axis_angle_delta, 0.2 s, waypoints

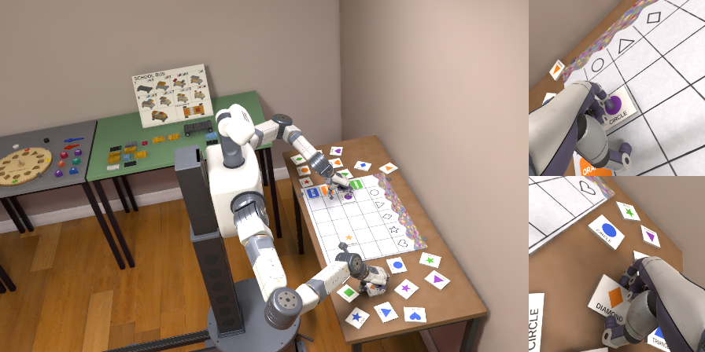R 463 -355 5, -1 0 -100, 100 8 -1, 33, tips 15 14 111, 15 81 113, 6 43 71, -9 40 63, -22 40 57. L 480 141 20, -10 -1 -99, -99 0 10, 38, tips 15 -10 115, 14 -82 114, 6 -43 75, -10 -41 66, -21 -39 60. Base. Camera 47 -1416 1474, 6 78 -63, 98 -16 -11

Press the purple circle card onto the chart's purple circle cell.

right position: 0.1 0.0 1.0; rotation: -0.22 0.96 0.15 0.2; gripper: 3.2; thumb: 0.0 0.1 -0.1; index: 0.0 0.0 0.0; middle: 0.0 0.0 0.0; ring: 0.0 0.0 0.0; little: 0.0 0.0 0.0
left position: -0.3 0.0 0.7; rotation: 0.13 0.98 -0.12 1.4; gripper: 3.9; thumb: -0.1 0.0 0.0; index: 0.0 -0.1 0.2; middle: 0.0 0.0 -0.1; ring: 0.0 0.0 0.0; little: 0.0 0.0 0.0
base: 0.0 0.0 0.0
